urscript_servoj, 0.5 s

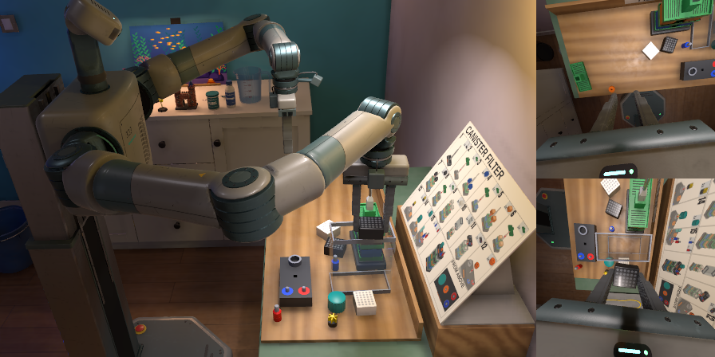R joints 100 35 -92 84 -82 95 -36, 683 -223 1044, 0 0 -100, 100 -9 0, 52. L joints 103 39 -89 119 103 -93 -98, 505 158 1050, 0 0 -100, 3 -100 0, 38. Torso joints 693. Base. Camera 513 -1119 1720, -5 85 -52, 100 2 -5
servoj([1.7458, 0.6039, -1.5977, 1.4590, -1.4332, 1.6562, -0.6224]) # right
rq_move(151) # right
servoj([1.7979, 0.6829, -1.5610, 2.0838, 1.7965, -1.6176, -1.7024]) # left
rq_move(178) # left
set_torso([0.693])
set_base([0.000, 0.000, 0.0000])

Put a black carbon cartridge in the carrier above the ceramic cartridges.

servoj([1.7027, 0.3482, -1.5926, 1.2910, -1.4610, 1.6254, -0.6328]) # right
rq_move(155) # right
servoj([1.7982, 0.6833, -1.5606, 2.0853, 1.7968, -1.6172, -1.7011]) # left
set_base([0.000, 0.000, 0.0002])
